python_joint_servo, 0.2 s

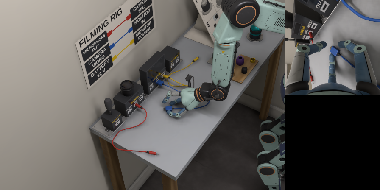R joints -28 48 121 -147 53 -6, 522 185 22, 82 -2 -57, -57 2 -82, 38, tips 0 -27 146, 23 13 146, -25 13 147. Torso joints 280. Base. Camera 233 1287 1309, 24 -64 -73, -96 -25 -9
arm.servo_j([-0.486, 0.846, 2.111, -2.573, 0.932, -0.107])
arm.gripper.move(0.038)
arm.move_thumb(0.000, -0.027, 0.146)
arm.move_index(0.023, 0.013, 0.146)
arm.move_middle(-0.025, 0.013, 0.147)
torso.move(0.280)
base.move(0.000, 0.000, 0.000)

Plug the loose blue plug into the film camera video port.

arm.servo_j([-0.485, 0.848, 2.109, -2.573, 0.931, -0.109])
arm.move_thumb(0.000, -0.027, 0.147)
arm.move_index(0.024, 0.014, 0.147)
arm.move_middle(-0.023, 0.014, 0.147)
